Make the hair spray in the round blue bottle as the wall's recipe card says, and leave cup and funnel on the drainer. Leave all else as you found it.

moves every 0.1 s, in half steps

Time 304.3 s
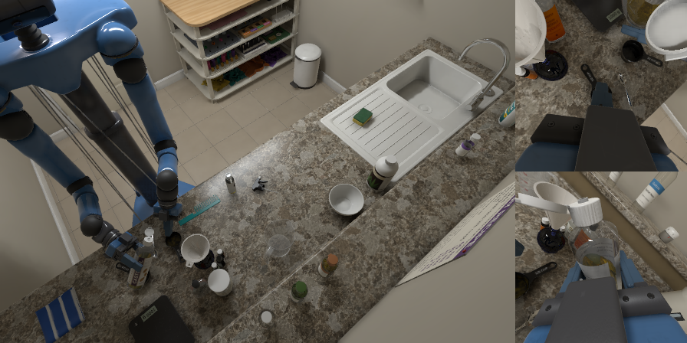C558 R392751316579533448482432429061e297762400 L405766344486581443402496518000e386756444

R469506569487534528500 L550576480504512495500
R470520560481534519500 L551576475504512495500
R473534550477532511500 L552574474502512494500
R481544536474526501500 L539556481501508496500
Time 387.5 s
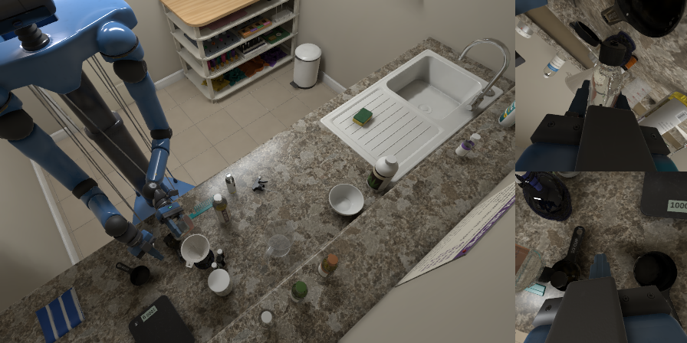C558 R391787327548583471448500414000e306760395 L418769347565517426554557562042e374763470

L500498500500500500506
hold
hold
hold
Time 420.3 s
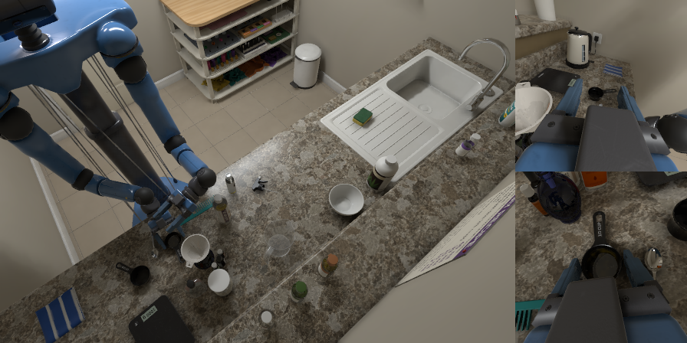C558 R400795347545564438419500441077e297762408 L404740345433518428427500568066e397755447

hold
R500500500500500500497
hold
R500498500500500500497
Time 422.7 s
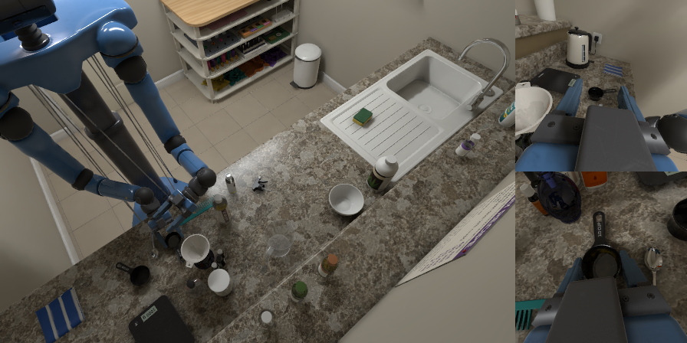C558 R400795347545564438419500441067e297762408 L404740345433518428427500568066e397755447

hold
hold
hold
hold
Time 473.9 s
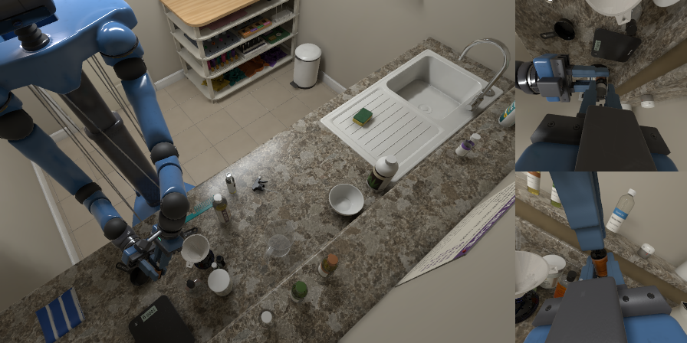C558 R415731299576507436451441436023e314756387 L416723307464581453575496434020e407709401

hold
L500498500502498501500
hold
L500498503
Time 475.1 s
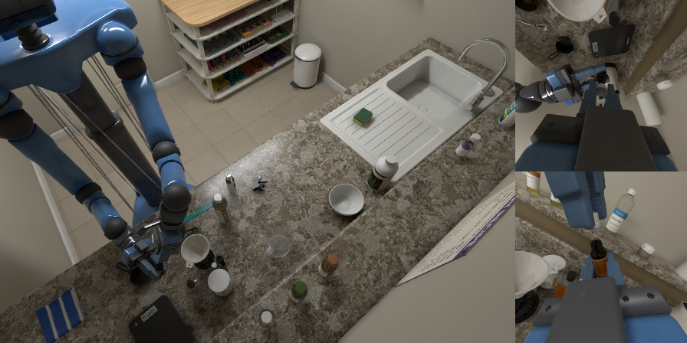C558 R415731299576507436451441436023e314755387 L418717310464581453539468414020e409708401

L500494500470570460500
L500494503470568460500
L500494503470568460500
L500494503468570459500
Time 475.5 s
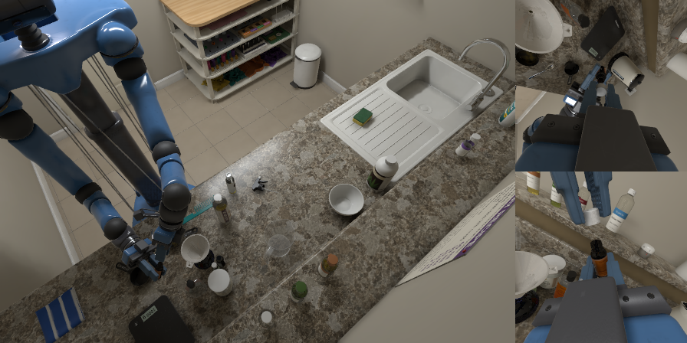C558 R415731299576507436451441436023e314755387 L418716310464581453480444420020e409708401

L502492501468570459500
L500494500470568460500
L499494502470568460500
L500494503471570459500
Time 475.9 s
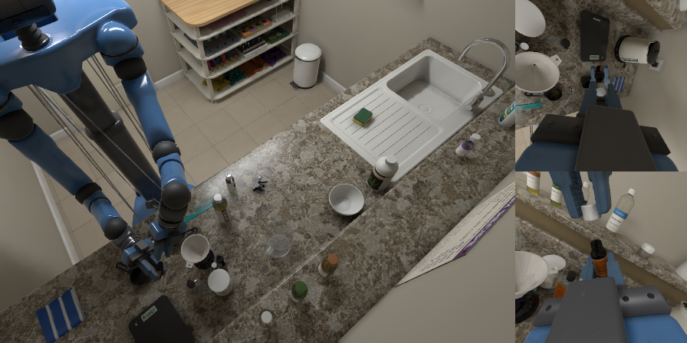C558 R415731299576507436451441436023e314755387 L418714310464581453428444459020e410707401

L500494503471568459500
L500494503468568459500
L499494502468570459500
L502494501470570460500
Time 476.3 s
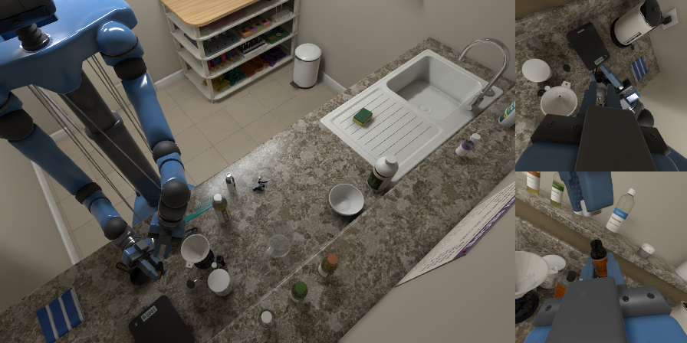C558 R415731299576507436451441436023e314755387 L419713311465581453407468515020e410707401

L502494501470568460500
L500496503471564461500
L499496502477550471500
L500496500486532482500
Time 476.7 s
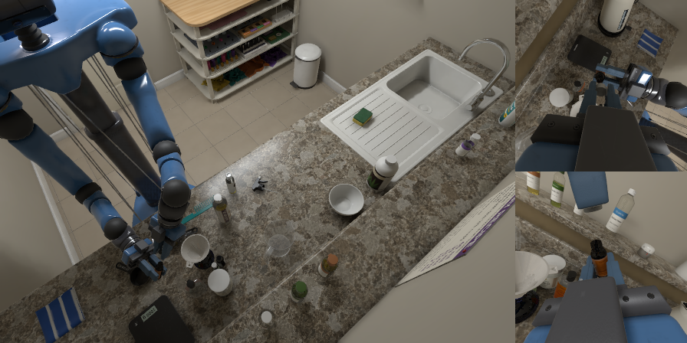C558 R415731299576507436451441436023e314755387 L419712311464580452418497557020e410707401

L502498501493516490500
hold
hold
hold
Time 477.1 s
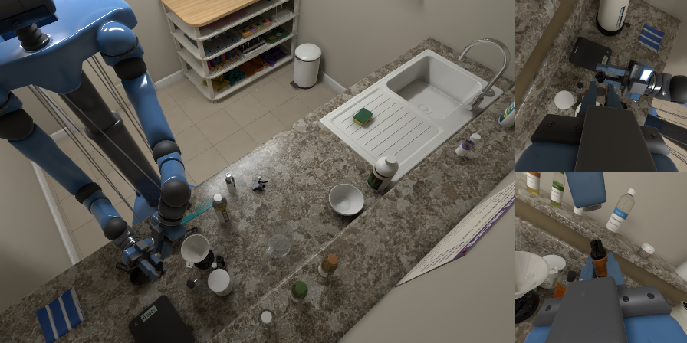C558 R415731299576507436451441436023e314755387 L419712311465580452420501560020e410707401

R495514514500498503500 L492510514502498501500
R486532529502496507500 L483524533503494500500
R477554548504494511500 L472544554504488498500
R471572563507492515500 L462556572504484498500
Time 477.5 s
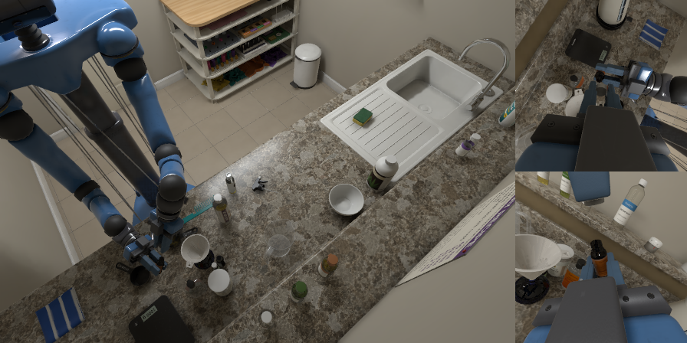C558 R412739305577512438456440433023e310758391 L416718317468581452417500556020e407717405

R467582572507490518500 L458564581503482500500
R467584572507490518500 L459564582500482500500
R468586571507490518500 L461566580500482500500
R469586572507490518500 L462568579503482500500
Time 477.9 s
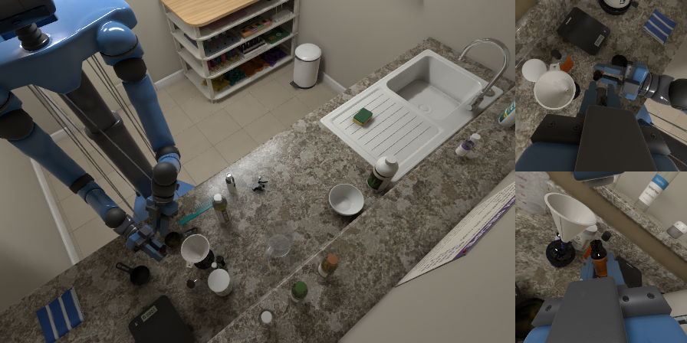C558 R404760323579528446471438427023e298762402 L406734337476582448409501542020e398738420

R468584571508490516500 L468570573507482500500
R467582568507488518500 L475570564510482500500
R471576563501488518500 L486574549514482498500
R474568553496488519500 L498578536516482499500
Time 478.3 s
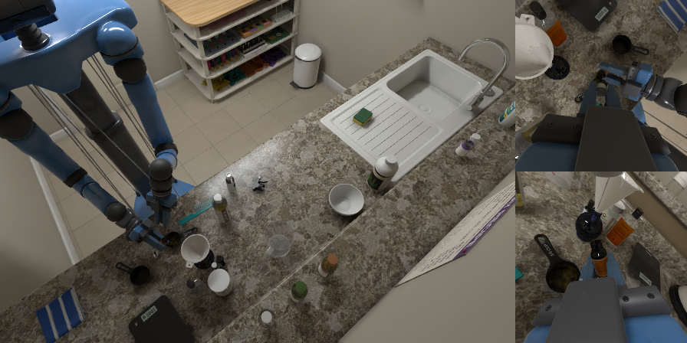C558 R397777337579540453486437423023e288763411 L402750350484586452404499529020e390751434

R482550534487484521500 L513582519513482499500
R489532514476480522500 L526586505510478497500
R497518498465478524500 L541588488508476496500
R500508490461478523500 L549590477507476498500
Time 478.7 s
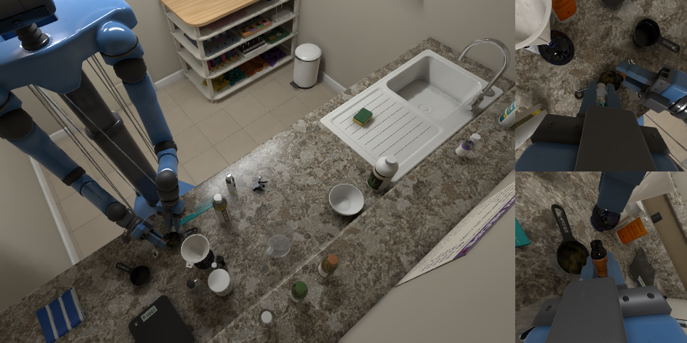C558 R395784340578544456509422438023e285763413 L408769350493590457401498513020e387754441

R501502488470484517500 L556590472507476498500
R500500493479490512500 L554586470507476498500
R500500497488494506500 L542566476505482496500
L529542484504488498500
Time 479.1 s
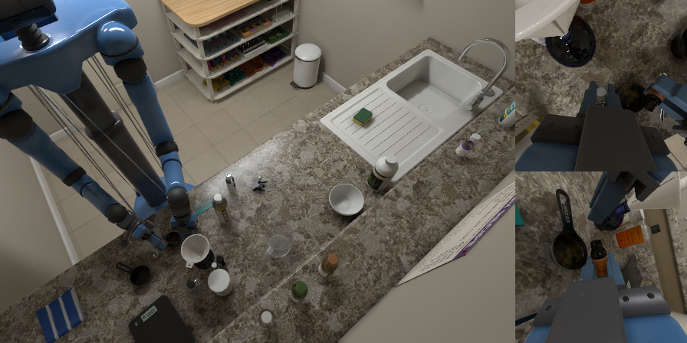C558 R395784338578544456519415450023e285763413 L419786344500592461400499498020e389753439

L514520491
hold
hold
hold
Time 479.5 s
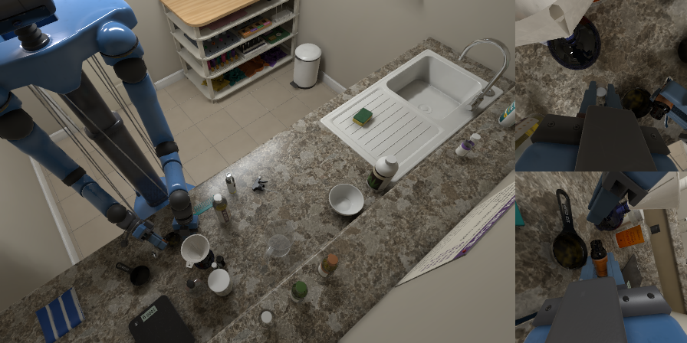C558 R395784339578544456519415450023e285763413 L420788344501592461400500496020e389753438

hold
hold
hold
hold
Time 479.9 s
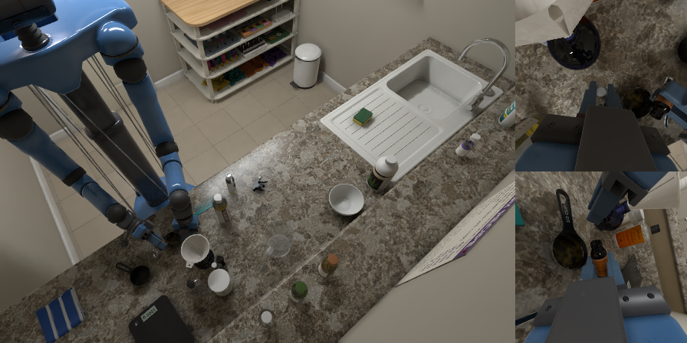C558 R395784338578544456519415450023e285763413 L420788344501592461400499496020e389753438

hold
R501500498496498502500
R501500496492494504500
hold
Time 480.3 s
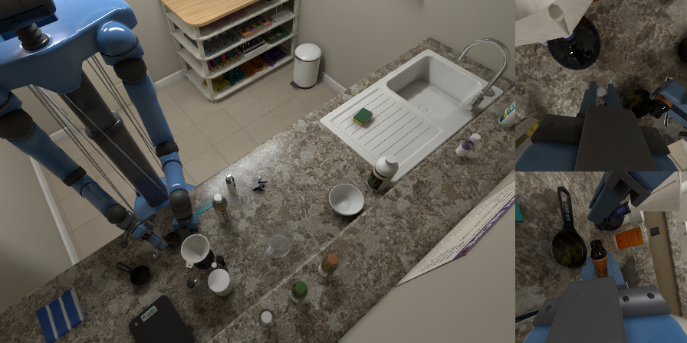C558 R395784338579544456522414454023e286763412 L420788344501592461400499496020e389753438

hold
hold
hold
hold
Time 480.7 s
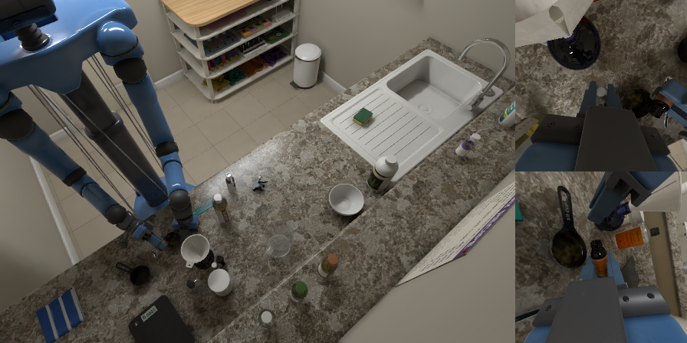C558 R395784338579544456522414454023e286763412 L420788344501592461400499496020e389753438

hold
hold
hold
hold
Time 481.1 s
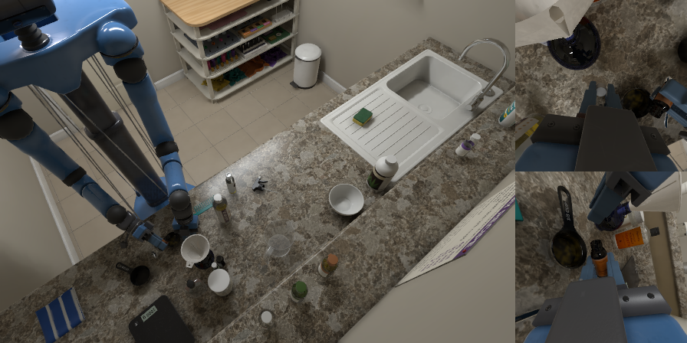C558 R395784338579544456522414454023e286763412 L420788344501592461400499496020e389753438

R500500500495498504500
R500500500491496506500
R500498500492498504500
hold
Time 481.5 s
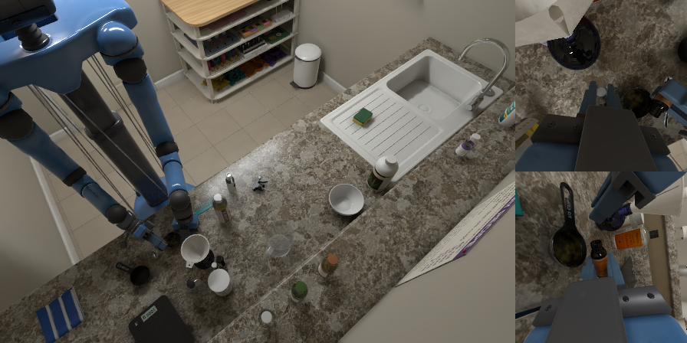C558 R395784338578544455525413458023e286763412 L420788344501592461400499496020e389753438

R500500500500500500500
R500500500
hold
hold
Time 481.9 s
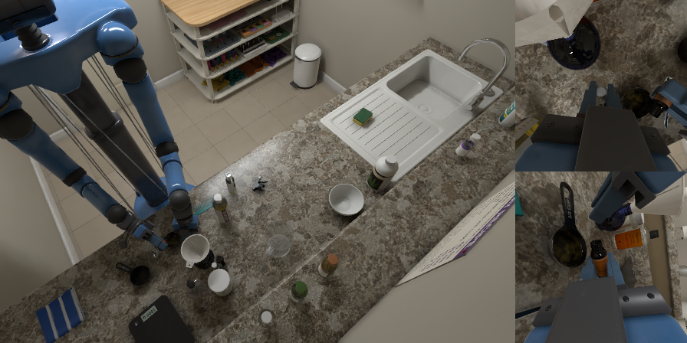C558 R395784338578544456525413458023e286763412 L420788344501592461400499496020e389753438

hold
hold
hold
hold
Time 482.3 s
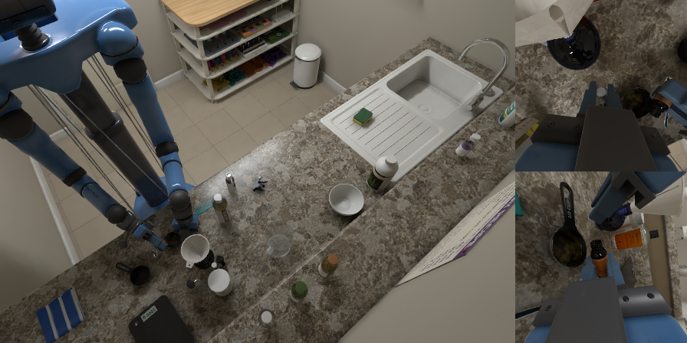C558 R395784338578544456525413458023e286763412 L420788344501592461400499496020e389753438

hold
R500498500499498502500
R501498498
R501498498497498500500
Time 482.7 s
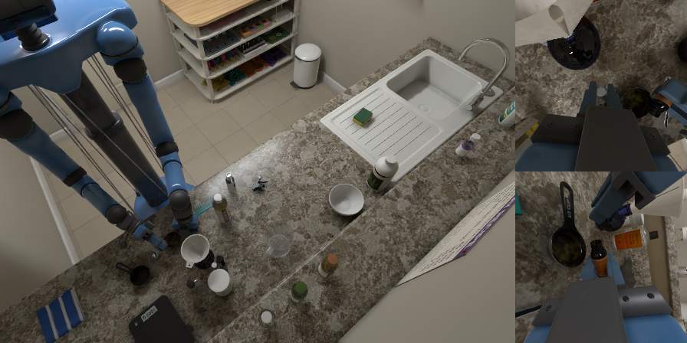C558 R395784337578544456526413459023e286763412 L420788344501592461400499496020e389753438

R500500500
hold
hold
hold
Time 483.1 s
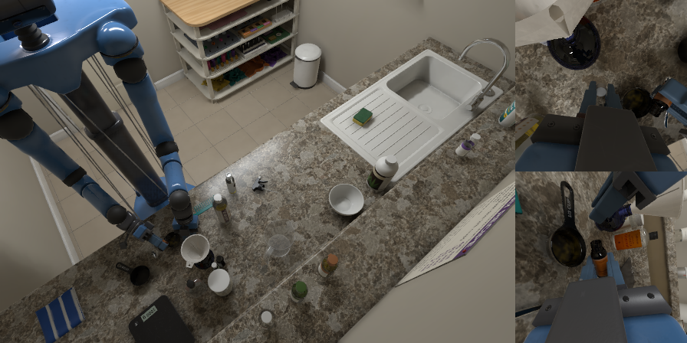C558 R395784337578544456526412460023e286763412 L420788344501592461400499496020e389753438

hold
hold
hold
hold
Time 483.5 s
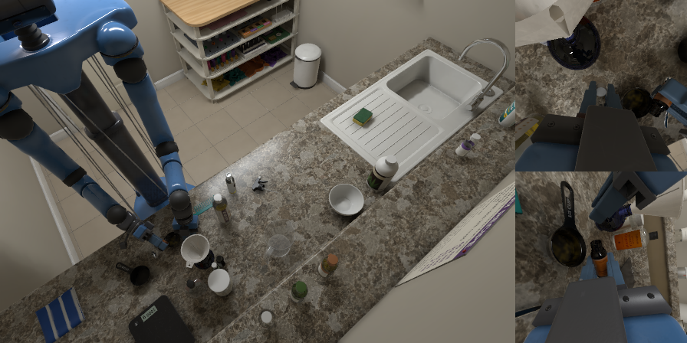C558 R395784337578544456526412460023e286763412 L420788344501592461400499496020e389753438

R499500502499500502500
R499500502498498503500
hold
hold
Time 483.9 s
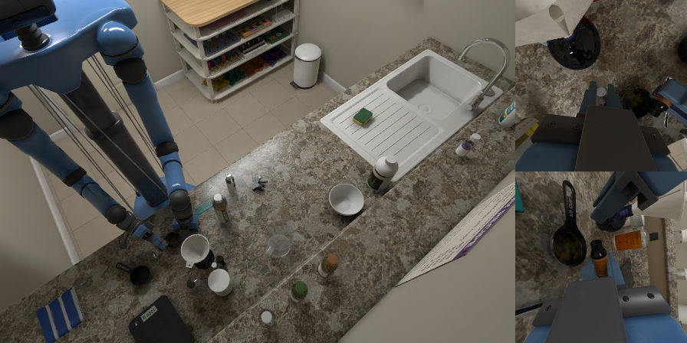C558 R395784338578544456528412461023e286763412 L420788344501592461400499496020e389753438

hold
hold
hold
hold
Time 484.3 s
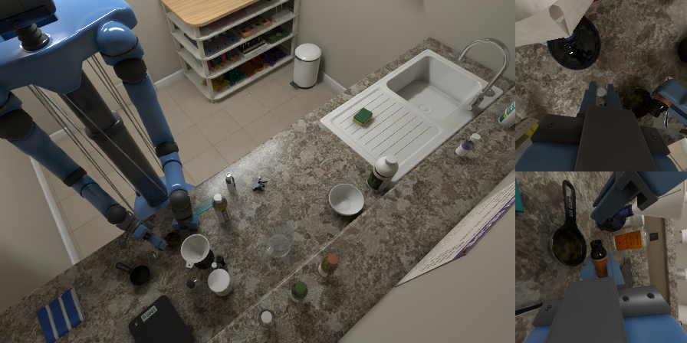C558 R395784338578544456528412461023e286763412 L420788344501592461400499496020e389753438

hold
hold
R501498498497500500500
R501498498494498501500
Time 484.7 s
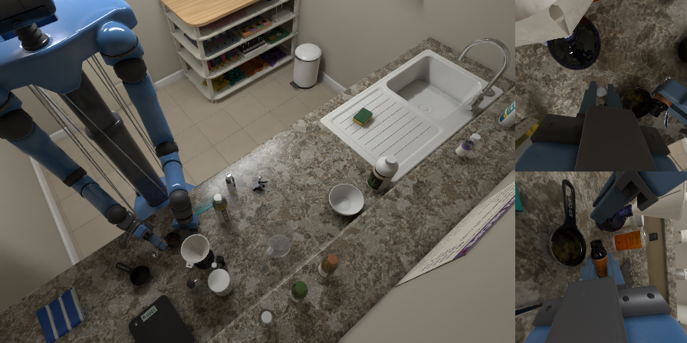C558 R396784337578544456528412462023e286763412 L420788344501592461400499496020e389753438

hold
R498500499
hold
hold
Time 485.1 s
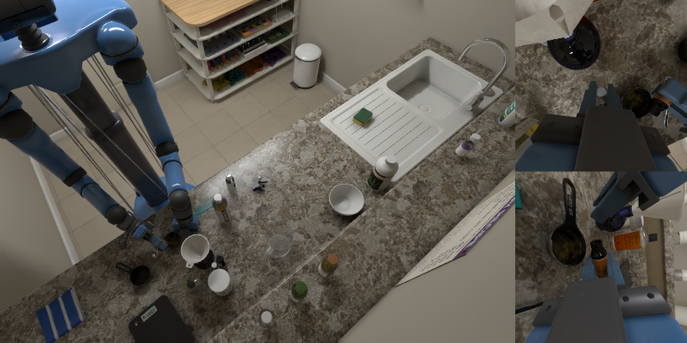C558 R395784337578544456529411463023e286763412 L420788344501592461400499496020e389753438

hold
hold
hold
hold
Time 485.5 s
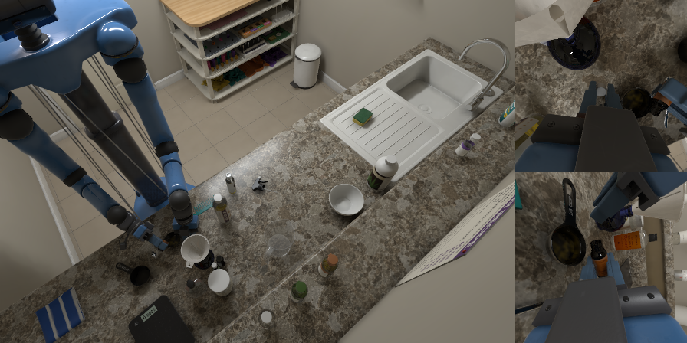C558 R395784337578544456529411463023e286763412 L420788344501592461400499496020e389753438

hold
R502500501497500500500
R502500501496498502500
hold
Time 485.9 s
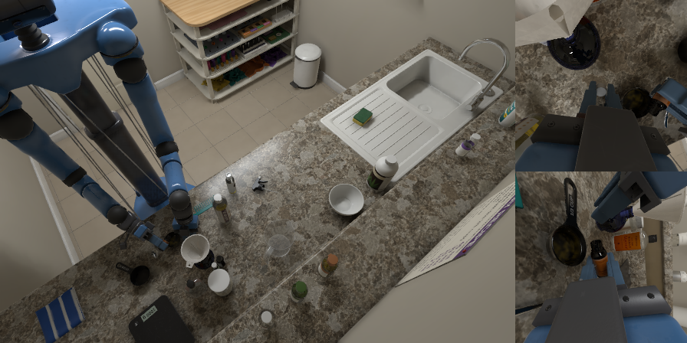C558 R396784337578544456530411465023e286763412 L420788344501592461400499496020e389753438

hold
hold
hold
hold
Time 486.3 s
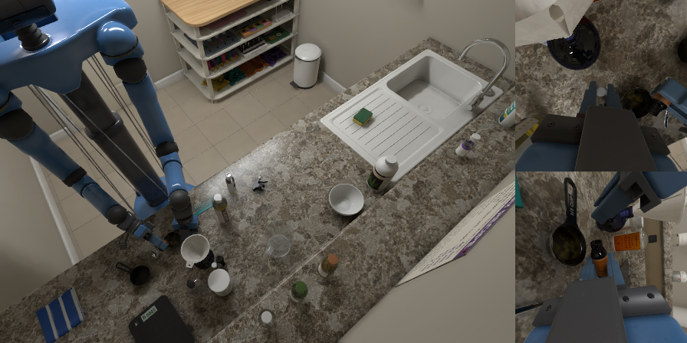C558 R396784337578544456530411465023e286763412 L420788344501592461400499496020e389753438

hold
hold
hold
R500498500497498500500
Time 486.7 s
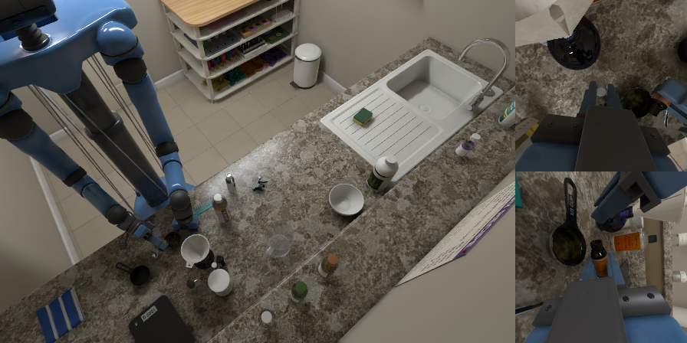C558 R396784337578543456530411465023e286763412 L420788344501592461400499496020e389753438

R500498500496498502500
hold
R500498500499500502500
hold
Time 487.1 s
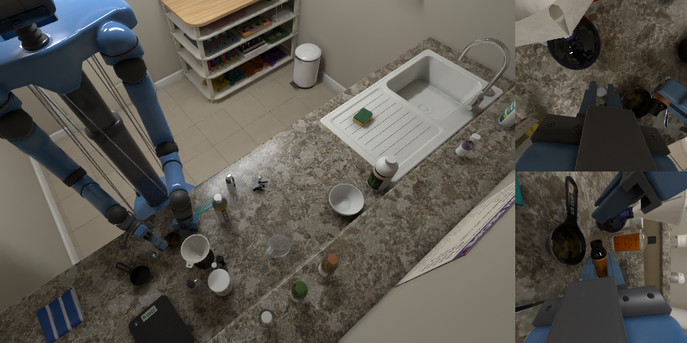C558 R396784337578544456531411467023e286763412 L420788344501592461400499496020e389753438

hold
hold
hold
hold
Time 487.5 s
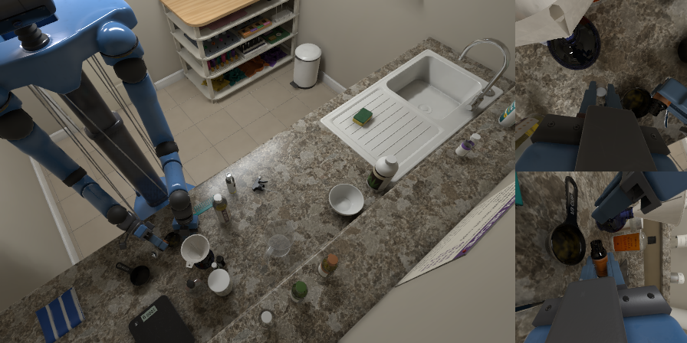C558 R396784337578544456531411467023e287763412 L420788344501592461400499496020e389753438

hold
hold
R500500500499498502500
R500502500496496502500
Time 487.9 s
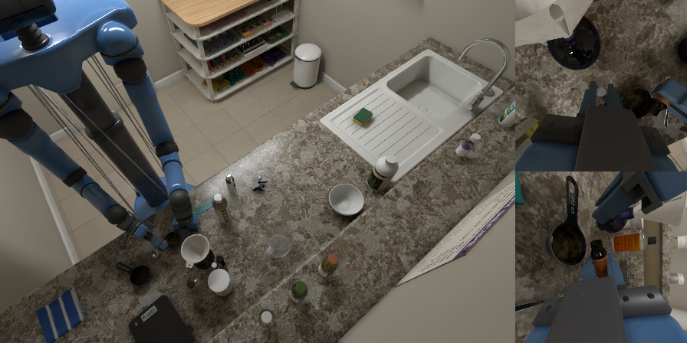C558 R396784337578544456532411468023e287763412 L420788344501592461400499496020e389753438

hold
hold
hold
hold
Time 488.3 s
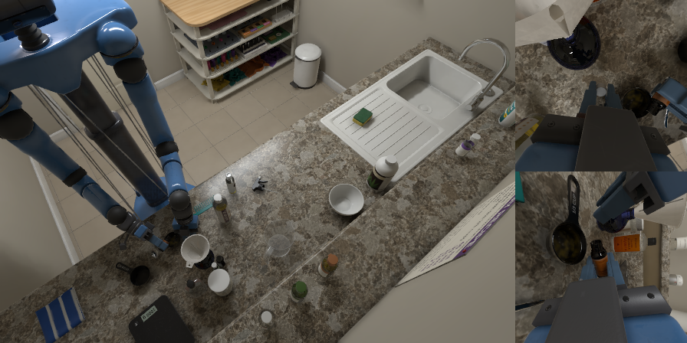C558 R396784337578544456533411469023e287763412 L420788344501592461400499496020e389753438

hold
hold
hold
hold
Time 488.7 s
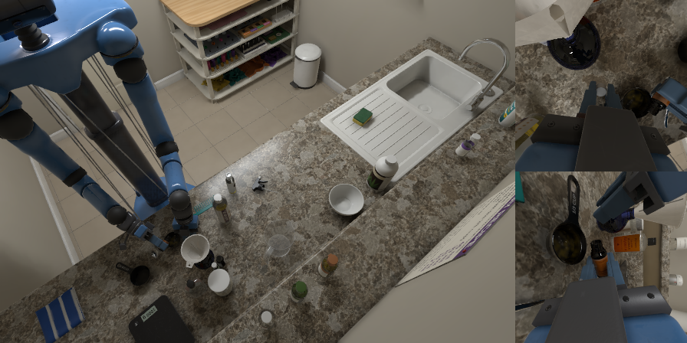C558 R396784337579544456533411469023e287763412 L420788344501592461400499496020e389753438

R500498500499500502500
R500498500496498502500
R502498501496498502500
R500498500496498502500
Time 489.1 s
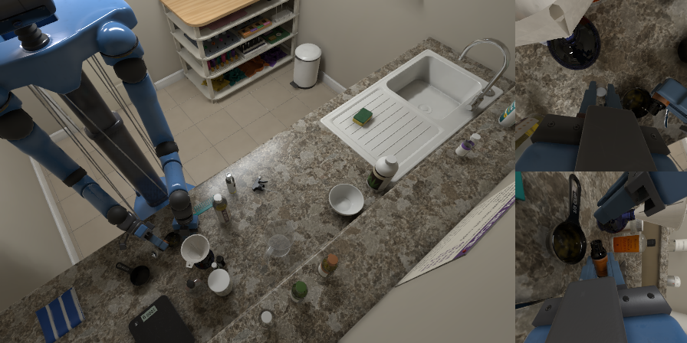C558 R396784337578544456534410472023e287763412 L420788344501592461400499496020e389753438

R500496500496498502500
hold
R502498501499500502500
hold
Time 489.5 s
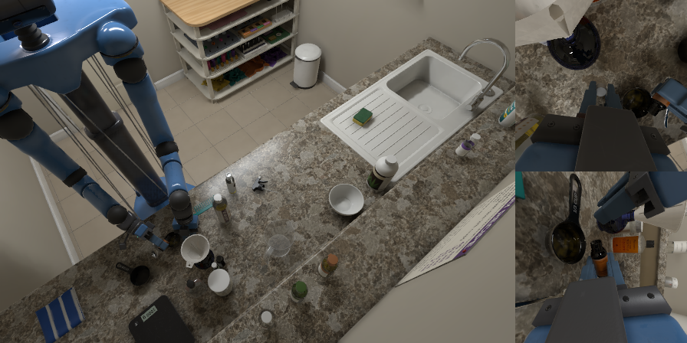C558 R396784337578544456536410474023e287763412 L420788344501592461400499496020e389753438

R500500500
hold
hold
hold
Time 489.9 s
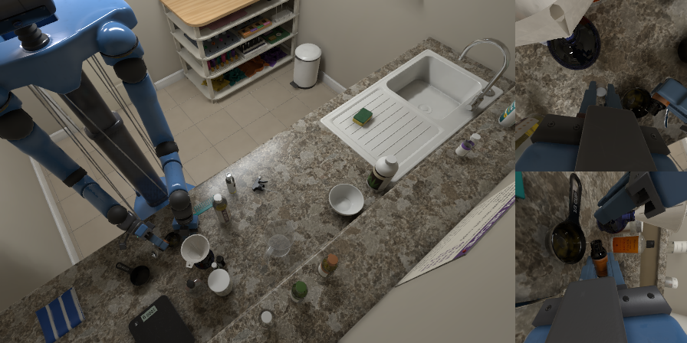C558 R396784337578544456536410474023e287763412 L420788344501592461400499496020e389753438

hold
hold
hold
hold
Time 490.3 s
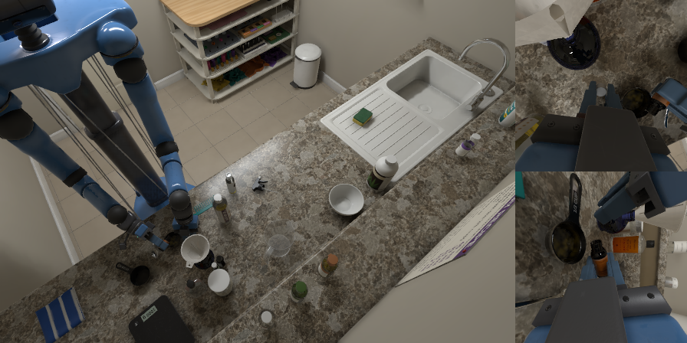C558 R396784337578544456536410474023e287763412 L420788344501592461400499496020e389753438

hold
hold
hold
hold
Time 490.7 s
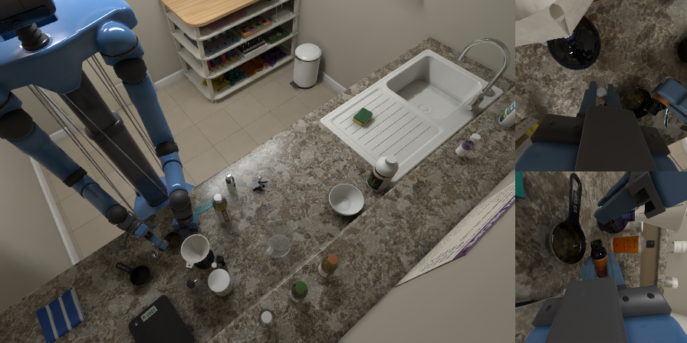C558 R396784337578544456536410474023e287763412 L420788344501592461400499496020e389753438

hold
hold
hold
hold
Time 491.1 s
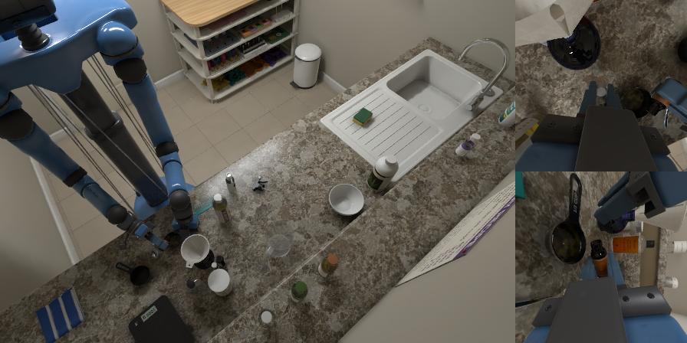C558 R396784337578544456536410474023e287763412 L420788344501592461400499496020e389753438

hold
hold
hold
hold
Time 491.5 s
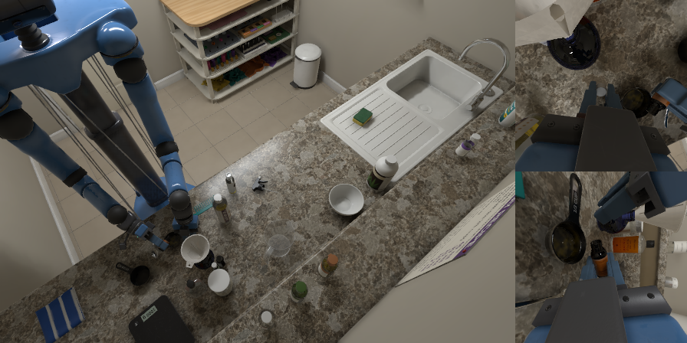C558 R396784337578544456536410474023e287763412 L420788344501592461400499496020e389753438

hold
hold
hold
hold
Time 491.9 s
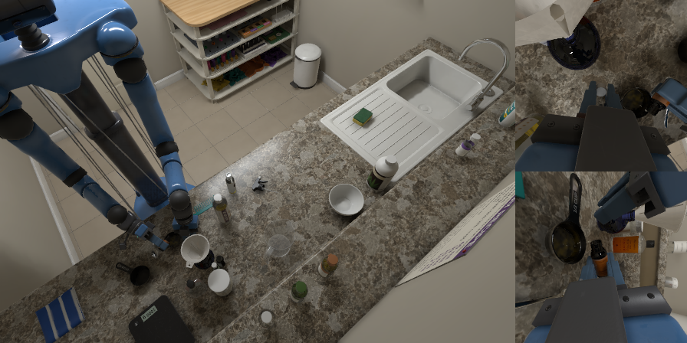C558 R396784337578544456536410474023e287763412 L420788344501592461400499496020e389753438

hold
hold
hold
hold
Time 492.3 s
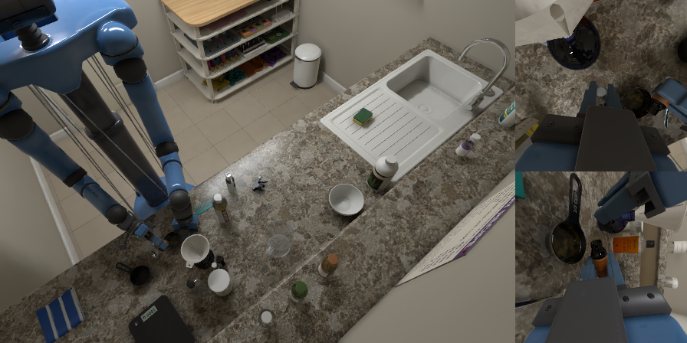C558 R396784337578544456536410474023e287763412 L420788344501592461400499496020e389753438

hold
hold
hold
hold
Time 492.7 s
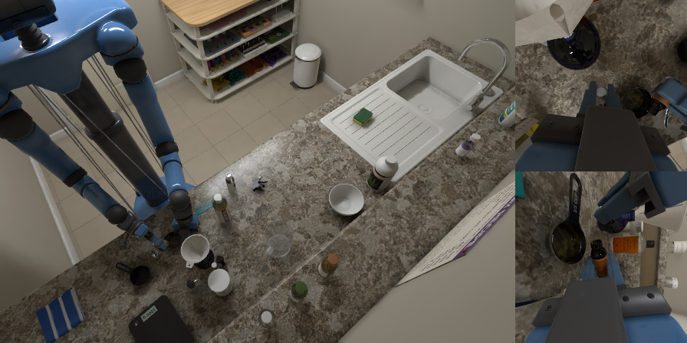C558 R396784337578544456536410474023e287763412 L420788344501592461400499496020e389753438

hold
hold
R498498503517508490500
R495498506535518479500
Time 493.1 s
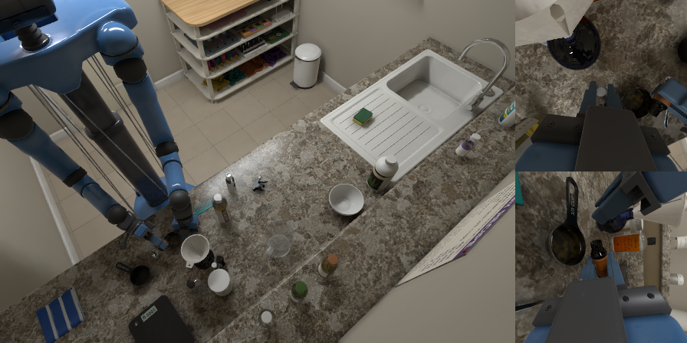C558 R396783337578544456530412464023e287763412 L420788344501592461400499496020e389753438

R493496510543524475500
R493494512546526472500
R497494515547526473500
R498494516546526474500
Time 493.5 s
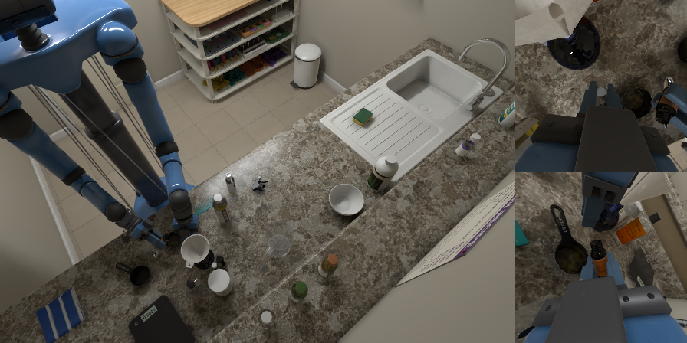C558 R395782340579543456502427432023e285763413 L420788344501592461400499496020e389753438

R501496513537520480500
R500498510526514485500
R501498506514508491500
hold
